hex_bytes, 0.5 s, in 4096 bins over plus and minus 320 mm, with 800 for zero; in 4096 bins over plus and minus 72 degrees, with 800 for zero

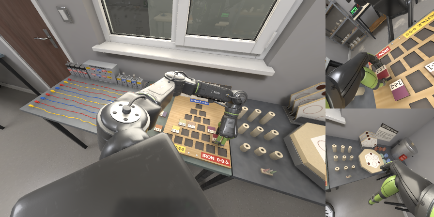R 444 118 -12, 0 100 0, 89 0 46, 96, tips 15 -12 123, 21 106 124, 4 106 125, -13 107 122, -28 104 102. L 286 544 273, 0 100 -2, 30 2 96, 37, tips 15 -21 124, 24 -72 125, 6 -73 125, -10 -43 56, -22 -41 51. Base. Head 63 49. Camera 595, 0 75 66, 100 0 0

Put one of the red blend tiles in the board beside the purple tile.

8017FD7FF8008008000008008008008008008008008008008008008008008008007DA8048127FD801806C4C800800800800800800800800800800800800800800800800800800800800
